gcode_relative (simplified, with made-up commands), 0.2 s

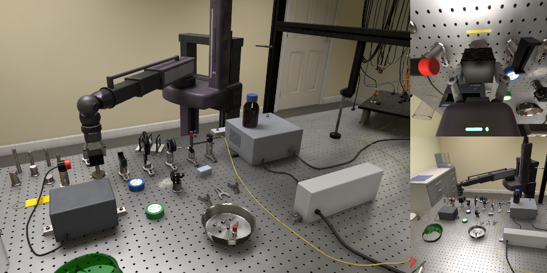R 790 251 108, 0 -1 -100, -91 41 -1, 50. Camera 1282 1195 630, -70 -58 -41, -64 76 1

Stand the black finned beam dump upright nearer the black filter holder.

G91 G1 X0.5 Y2.4 Z-0.3 A0.0 B0.0 C0.0 S40.1
